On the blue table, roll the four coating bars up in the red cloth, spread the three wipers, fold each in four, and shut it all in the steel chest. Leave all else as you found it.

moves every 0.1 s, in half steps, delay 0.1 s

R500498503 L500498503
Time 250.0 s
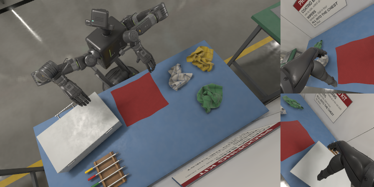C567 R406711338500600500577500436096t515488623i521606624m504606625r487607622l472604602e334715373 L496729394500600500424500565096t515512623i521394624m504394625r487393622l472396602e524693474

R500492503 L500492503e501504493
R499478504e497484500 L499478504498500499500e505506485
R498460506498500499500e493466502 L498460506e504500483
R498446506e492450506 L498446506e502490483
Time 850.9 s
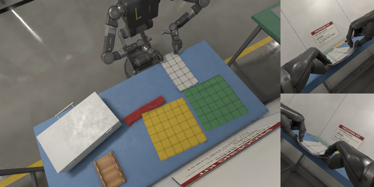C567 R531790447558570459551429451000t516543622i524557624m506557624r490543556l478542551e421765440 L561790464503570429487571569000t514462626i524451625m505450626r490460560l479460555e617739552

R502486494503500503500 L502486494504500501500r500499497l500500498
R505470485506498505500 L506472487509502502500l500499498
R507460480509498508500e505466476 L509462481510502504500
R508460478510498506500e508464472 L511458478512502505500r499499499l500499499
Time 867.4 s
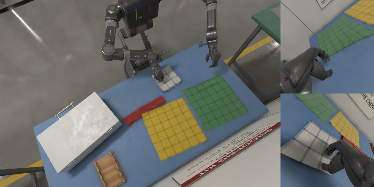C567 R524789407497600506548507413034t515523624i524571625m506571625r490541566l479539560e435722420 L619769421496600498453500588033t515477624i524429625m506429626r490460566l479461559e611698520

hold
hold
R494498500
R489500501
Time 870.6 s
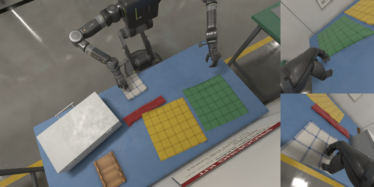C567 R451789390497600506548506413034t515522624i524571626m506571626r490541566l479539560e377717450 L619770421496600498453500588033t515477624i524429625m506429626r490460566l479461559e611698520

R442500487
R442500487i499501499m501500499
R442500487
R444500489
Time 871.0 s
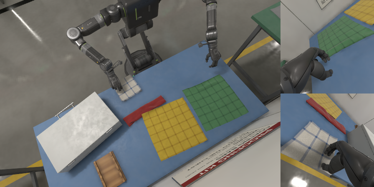C567 R440790387497600506548506413034t515522624i523571625m507571625r490541566l479539560e373716456 L619770421496600498453500588033t515477624i524429625m506429626r490460566l479461559e611698520

R444500489i500501500
R448500490
R467498495m499501501
R487498500
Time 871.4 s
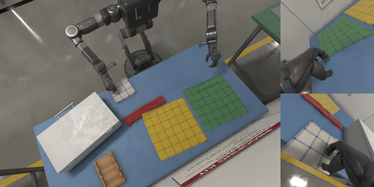C567 R430790385497600506548506413034t515522624i523572625m507571625r490541566l479539560e370716460 L619769421496600498453500588033t515477624i524429625m506429626r490460566l479461559e611698520

Ri500500501
R502500501
R502500501
R502494501t500498500i501503500m500503500
R503482503
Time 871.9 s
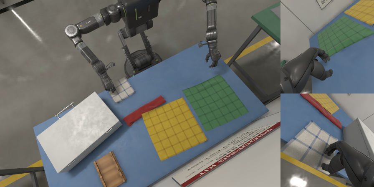C567 R429789385497600506548507412035t515522624i524572626m506572625r490541566l479539560e370716460 L619770421496600498453500588033t515477624i524429625m506429626r490460566l479461559e611698520

R509472502 L499498502
R516466503m501500500 L497498500
R530468505t500494500i499504500m500504500 L496500499t500506500i500495500m500495500
R549470508t500489500i499510500m500510500 L493500496t500511500i500489500m500489500
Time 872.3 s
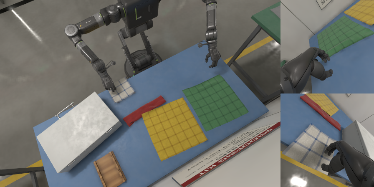C567 R432784385497600506548507412041t515519624i524575626m507575625r490541566l479539560e370716460 L619770421496600498453500588036t515478624i524428625m506428626r490460566l479461559e610698519

R566474509498500499500t500489500i500510500m500510500 L488500495503500500500t500513500i500487500m500487500
R574474509 L485500493
R580478511498500499500 L482500490504500498500
R582478510m500501500 L484500491
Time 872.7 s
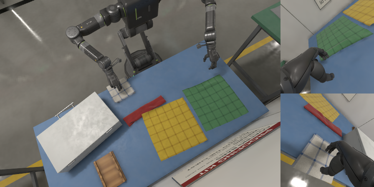C567 R447779387497600505548506412061t515509624i524585626m506585625r490541566l479539560e375716453 L616770419497600500453499588061t515491624i524415625m507415626r490460566l479461559e609698517

R582478510498500499500e535494453 L482500493501500498500
R582476512e541488453 L482500493501500498500
R582474512 L482500493
R582476512498500499500 L484500491503500500500
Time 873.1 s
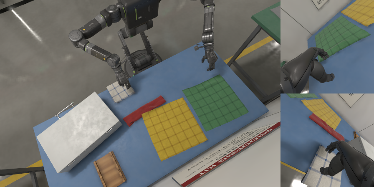C567 R463775388498600504548505412062t515508624i524585626m506585625r490541566l479539560e383714444 L612770417498600501453498588061t515491624i524415625m507415625r490460566l479461559e607698514

R582480510 L484502491504500498500
R581482507497500500500 L482500490e484492478
R582486502t500495500i500505500m500505500 L484500491501500498500t500505500i500496500m500495500
R586490498498500499500t500489500i500511500m500511500 L487498491t500510500i500490500m500490500
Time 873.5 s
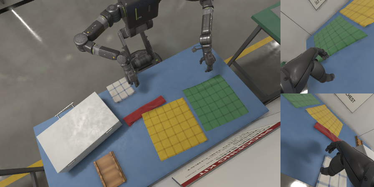C567 R480772389498600503548504412064t515507624i524586626m507586625r490541566l479539560e394714434 L608771414499600503453497588063t515492624i524414625m507414626r490460566l479461559e604697510

R587494494t500488500i500512500m500512500e576492455 L488500492t500512500i500488500m500488500
R589498489500500500500 L489502491
R590498488 L489502491502500501500
R590500488 L488500490
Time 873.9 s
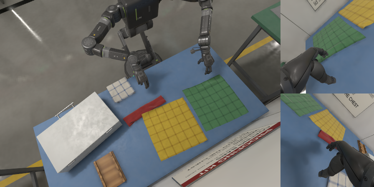C567 R499772387498600504548504412088t515495624i524598626m507598625r490541566l479539560e410713426 L606772412498600504453496588087t515504624i524402625m507402626r490460566l479461559e603698507

R587502488500500500500 L487500491
R587502488 L487500491
R590500488500500500500 L488500490500500500500
R590500488e593498488 L488502490
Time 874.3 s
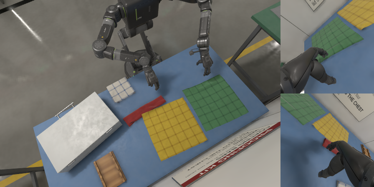C567 R517772384498600504548505412088t515495624i524598626m507598625r490541566l479539560e428714421 L604772410498600504453496588087t515504624i524402625m507402626r490460566l479461559e601699505

R587500488 L489502491
R586500487 L488502492
R569500491 L490500494
R535500496 L494498498
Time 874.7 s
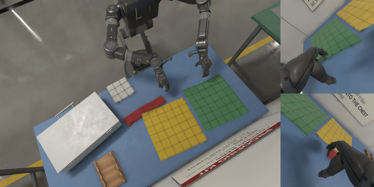C567 R534773381497600505548505412088t515495624i524598626m507598625r490541566l479539560e446714420 L601773407498600504453495588087t515504624i524402625m507402626r490460566l479461559e599699503

hold
hold
R497496503
R499496502500500500500
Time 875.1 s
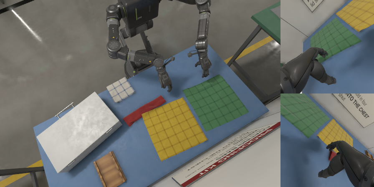C567 R535773381498600504548505412088t515495624i524598626m507598625r490541566l479539560e447714420 L601773407498600504453495588087t515504624i524402625m507402626r490460566l479461559e599699503

hold
R499498502 L502500501502500501500
L502498501
L500498503
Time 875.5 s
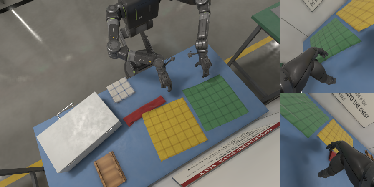C567 R535773381498600504548505412088t515495624i524598626m507598625r490541566l479539560e447714420 L602773407497600505453495588087t515504624i524402625m507402626r490460566l479461559e599700502

hold
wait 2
B501504500
B502515500
B502530500
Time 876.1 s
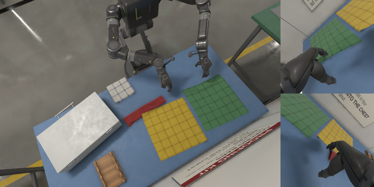C567 R536773381498600504548505412088t515495624i524598626m507598625r490541566l479539560e449714421 L602773408498600505453495588087t515504624i524402625m507402626r490460566l479461559e602700503

B503543500
B503550501
B503549501
B503541501
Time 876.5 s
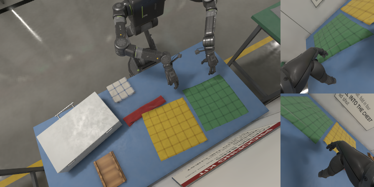C567 R554773390497600504548505412088t515495624i524598626m507598625r490541566l479539560e468714429 L621773416497600505452494588087t515504624i524402625m507402626r490460566l479461559e620700512

B503529500
B501513500
hold
hold
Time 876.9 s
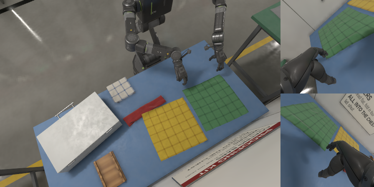C567 R563773394497600504548505412088t515495624i524598626m507598625r490541566l479539560e474714432 L630773420497600505452494588087t515504624i524402625m507402626r490460566l479461559e626699515

hold
hold
hold
hold
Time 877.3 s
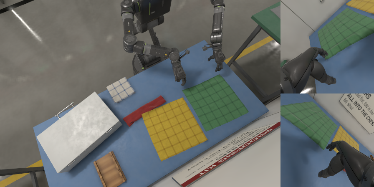C567 R562773393498600504548505412088t515495624i524598626m507598625r490541566l479539560e474714432 L628773420498600505452495588087t515504624i524402625m507402626r490460566l479461559e626700515

hold
hold
R515508489500502500500 L505508488500502500500
R534520479500504500500 L515520476500504500500
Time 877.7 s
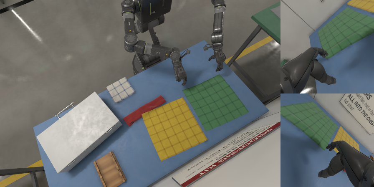C567 R562773393498600504548505412088t515495624i524598626m507598625r490541566l479539560e476715432 L629773420497600505452495588087t515504624i524402625m507402626r490460566l479461559e626700514

R548530475500504500500 L520530467500504500500
R546528474500506500500 L520528467498504499500
R545526473 L517526468498504499500
R541524474498504499500 L516522469498506499500
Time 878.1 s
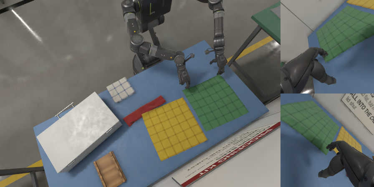C567 R572779388498600505545506411088t515495624i524598626m507598625r490541566l479539560e489719435 L633779413498600505455494589087t515504624i524402625m507402626r490460566l479461559e622709508

R531524482498504499500 L512522476
R520522489498504499500 L509522487
R514522493 L506522490498502499500
R512520495497502500500 L505522491
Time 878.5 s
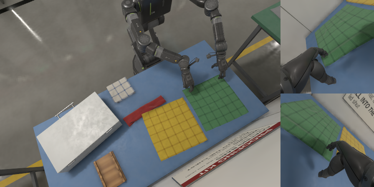C567 R578785384498600505543506410088t515495624i524598626m507598625r490541566l479539560e498723438 L636784408498600505457495590087t515504624i524402625m507402626r490460566l479461559e617717504

R508518497 L504516495500502500500
R503512500500502500500 L500512500
R499508502 L499510502
R497508503 L496510502
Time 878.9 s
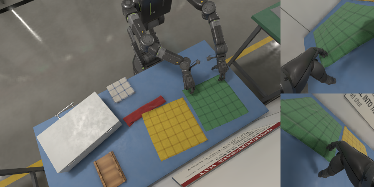C567 R580788383498600505541505409088t515495624i524598626m507598625r490541566l479539560e501725440 L637788407498600505458494591087t515504624i524402625m507402626r490460566l479461559e614720502

R497510503 L497508503
R499510502 L499506504
L499504504
R497504503
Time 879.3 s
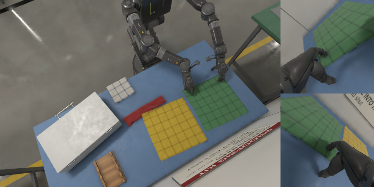C567 R580790383498600504541505409088t515495624i524598626m506598625r490541566l479539560e501726440 L637790407498600504458495591087t515504624i524402625m507402625r490460566l479461559e614722502

hold
hold
R493502508 L494504510m499499500
R491502513m500501501 L491504516
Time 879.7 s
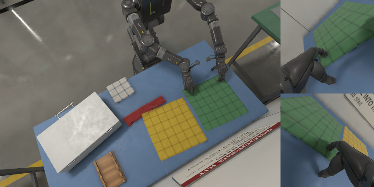C567 R580790383499600504541504409088t515495624i524598626m506599625r490541566l479539560e500726440 L637790407498600504458496591088t515504624i524402625m506401625r490460566l479461559e614721503

R491502516 L490502521
R491504516e488494495 L490502523e519482514
R488504516 L490502523m500503501e516482512
R487504518t500503500i500498500m500497500 L490502523t500496500i500503500m500504501
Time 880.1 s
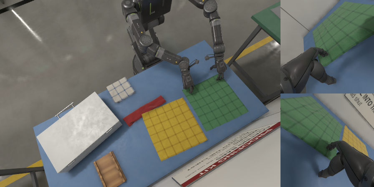C567 R578790385499600504541504409090t515495624i524598626m506602625r490541566l479539560e497725438 L635790410499600504458496591089t515504624i524402625m506399625r490460566l479461559e619717506

R485504524502498501500t500506500i500496500m500495500 L485502529502498501500t500494500i500505500m500506500
R482504530i500496500m500495500 L480502538i500505500
R480502533504496501500t500503500i500496500m500494501 L478502541502496501500t500498500m500506500
R478502534504496501500m500494501 L476502543t500496501m500502501
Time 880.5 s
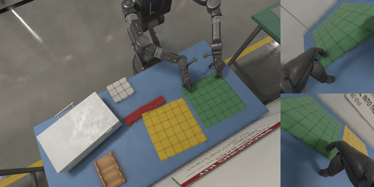C567 R576790390499600503543504410080t515501624i524594626m506598625r490541566l479539560e491724436 L632790416498600504457496590078t515499624i524407625m506404625r490460566l479461559e624712511

R478502534t500501500i500501500m500499501 L476502543502496501500t500500501m501504501
R480504533502498501500t500506500i500499500m500497500r500500499l500500499 L479502543t500501500m501505501e523492525
R480504533502496501500t501500500i500499500r500499500l500501500 L479502543503496500500e522498524
R480504533t500502500i500499500m500498500l500501500 L479504543m500505500e519494524
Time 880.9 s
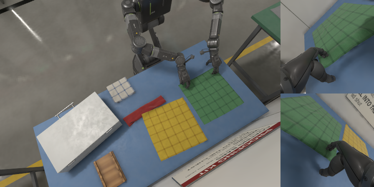C567 R572790396499600503545504411075t515504624i524592626m506596625r490540566l479539559e485724434 L628790424499600503455496589076t515498625i524408625m507407625r490460566l479461559e629709516

R480504533503496503500t500497500m500495501l500500501 L478504541503496503500e513488516
R480504533m500495501 L478504541503496503500
R478504534503496500500m500494501 L478502541m499502501
R478504534t500503500i500498500 L478504541503496500500t500497500i500503500m499504501
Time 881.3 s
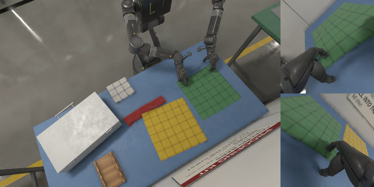C567 R569790403498600503547504412076t515502624i524592626m506593625r490540566l479539560e480723433 L623790431498600503453496588075t515499624i524408625m507409625r490460566l479461559e632706521

R477504536t500509500i500493500m500492500r500501500e477494496 L479504543t500492500i500508500m500509500
R474504539503500503500t500512500i500489500m500488500 L476504543t500488500i500512500m500512500
R475504542t500511500i500489500m500488500 L476504543t500488500i500511500m500511500
R473504543t500502500i500499500m500499500l500500499 L475504544t500497500i500502500m500501500
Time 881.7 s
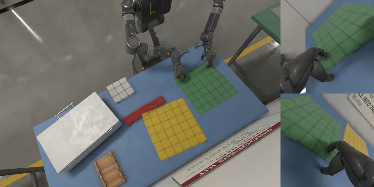C567 R564790410498600504548504412054t515513624i524582626m506582625r490540566l479539560e476722433 L619790439498600504452496588053t515488624i524418625m506420625r490460566l479461559e634704525

R473504543t501511499i499495500m500495500r500500498l500500498 L475504544t501488499i500506500m500505499r500499498l500500498
R472504542t500502500i500495500r500499500l501500500 L476504543t500498500i500504500m500502500r500499500l500500501e516516524
R473504540t500507499r500500499l501500500 L476504543t500494500i500505500m500505500l500499500
R473504540t500497500i500499500m500499500r500500501l500500501 L476504543t500503500i500502500m500500501r500500501l500500501
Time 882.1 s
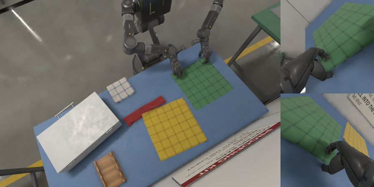C567 R560790418499600504548504412044t515519624i524578626m506578625r490540565l479539559e471722432 L615790447498600504452496588044t515481624i524421625m506423625r490459566l479461559e638706530

R475504542t500497500i500499500m500499500 L476504543
R473504540e484498500 L475504542i500502500
R473504540i500498499m500498500e484496500 L475504542t500501500m500499500
R472504542e484498500 L473504543i500502500
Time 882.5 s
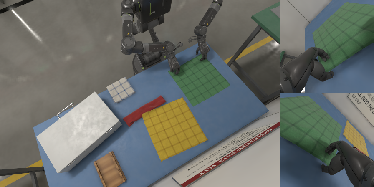C567 R555790425499600504548504412046t515516624i524578625m507578625r490540566l478539560e467722432 L610790455498600504452496588046t515484624i524422625m506423625r490459566l479461560e639706534

R475504542i500498500 L476504543m500499500
R475504542 L476504543i500502500
R475504542 L476504543
R472504542 L475504544e505498512
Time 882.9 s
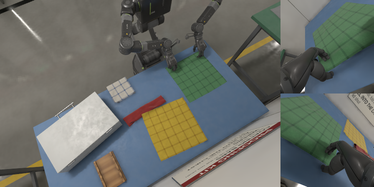C567 R551790433499600504548504412045t515516624i524577625m506577625r490540566l478539560e464723432 L605790463498600504452496588046t515484624i524422625m506422625r490459566l479461560e641707537

R472504542 L475504544i500502500e505500512
R472504542m499500501 L475504544e505502512
R475506542i500500501 L475504542e505502510
R473506543 L475504542
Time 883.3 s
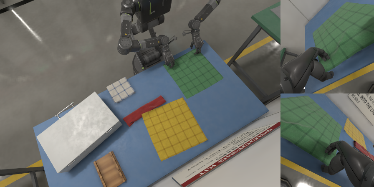C567 R546790441499600504548504412046t515516624i524577625m506577625r490540566l478539560e462723433 L600790470498600503452496588046t515484624i524423625m506422625r490459566l479461560e642707540

R473506543 L476504543
R473506540i500499500 L478504541
R477506533m501500500 L481506534i499502500
R482506524e497500500 L485504524
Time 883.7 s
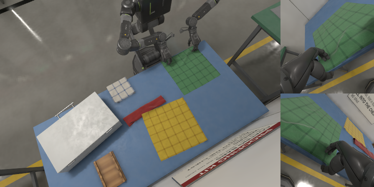C567 R542790448499600504548504412046t515516624i524577626m506577626r490540566l478539560e461725433 L596790478498600503452496588046t515484624i524423625m506422625r490459566l479461560e643708541

R487506518i500499499e500498500 L487504521
R488506516 L490506518i500501500m500501500
L494506513
hold
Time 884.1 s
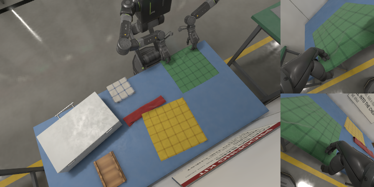C567 R540790451499600504548504412046t515516624i524577625m507577625r490540566l478539560e461724433 L595790480498600503452496588046t515484624i523423625m506423625r490459566l479461560e643708542

R495506503
hold
Ri500501500 Lm500500501
R496506505 L498504506i501501500
R493506508i500501501 L495504509
R492500509500500500500 L495500512500500500500
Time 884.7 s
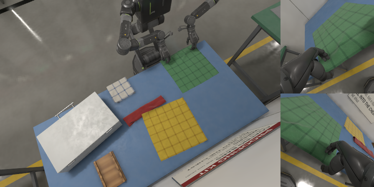C567 R540790451498600504548504412046t515516624i524578625m507578625r490540566l478539560e461724433 L594790481498600504452496588045t515484624i524423625m506423625r490459566l479461560e643708542

R491488508494500498500 L496488510494500498500m500499500
R489486504487498491500m499499501 L502484510487502494500m500499500
R487490500481496486500i500499500m500499500 L506490511478504489500i500499500
R483500501475496483500 L508500515472504489500e513538537
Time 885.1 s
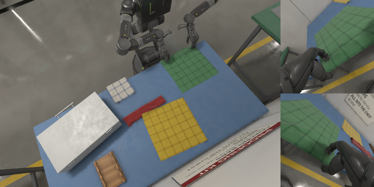C567 R538788451504600495549494413046t515516624i524578626m506577626r490540566l478539560e458725433 L595788482502600495453506588046t515484624i524424625m506422626r490459566l479461560e644710545

R485502503473496482500m500500499 L508504515469504489500e512558547
R486504501472494481500 L509504513468506488500e511562554
R486504501474494481500 L509504513469506487500e507556551
R485506503474494481500t500501500i500499499m500499500 L509504513469506487500t500497500i499501500m500502499e502548547
